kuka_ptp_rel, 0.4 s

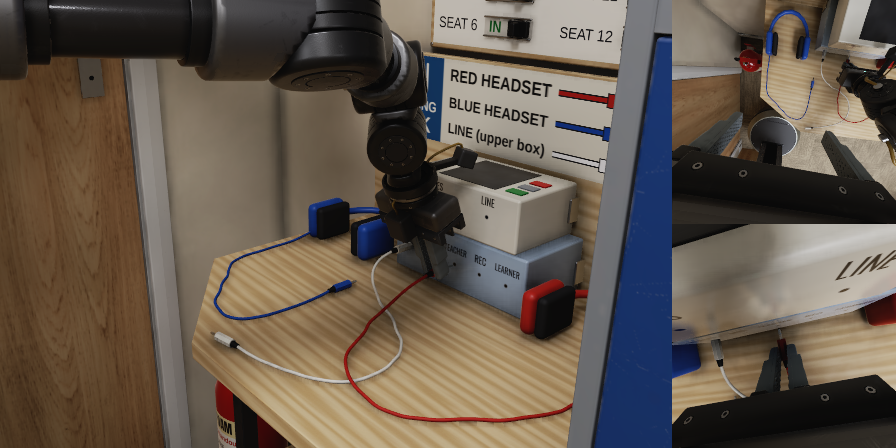R joints 88 15 -112 62 -53 -7 134, 716 -176 769, 37 3 -93, 9 -100 0, 11. L joints 129 -9 -125 61 -74 52 156, 582 28 1084, 0 0 -100, 0 -100 0, 110. Torso joints 652. Camera 122 -839 1166, 51 78 -36, 84 -55 0

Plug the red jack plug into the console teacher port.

R: PTP_REL {A1 -0.29, A2 -1.35, A3 -0.16, A4 -3.55, A5 0.22, A6 1.60, A7 -1.56}
R: GRIP(0.0)
L: PTP_REL {A1 -0.03, A2 -0.06, A3 -0.09, A4 -0.12, A5 0.01, A6 0.08, A7 -0.06}
